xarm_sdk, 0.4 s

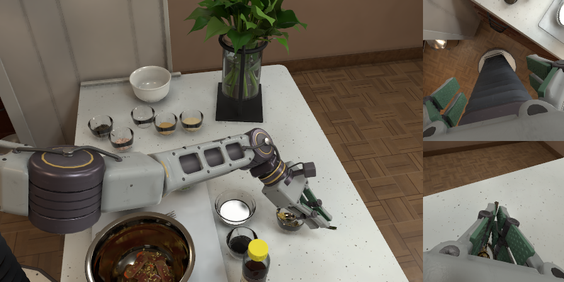R 571 -865 84, 15 -72 -68, -99 -11 -11, 6. L 348 -50 347, 0 0 -100, 0 -100 0, 112. Camera -20 -975 851, 60 41 -69, 56 -83 0
right.set_servo_cartesian([571.1, -864.5, 84.2, -171.1, -46.6, -90.1])
right.set_gripper_position(46)
left.set_servo_cartesian([348.4, -49.6, 346.9, -179.9, 0.1, 0.0])
left.set_gripper_position(850)

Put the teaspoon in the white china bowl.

right.set_servo_cartesian([574.3, -868.9, 116.5, -180.4, -43.1, -86.3])
right.set_gripper_position(0)
left.set_servo_cartesian([349.1, -49.2, 346.7, -179.9, 0.1, 0.0])
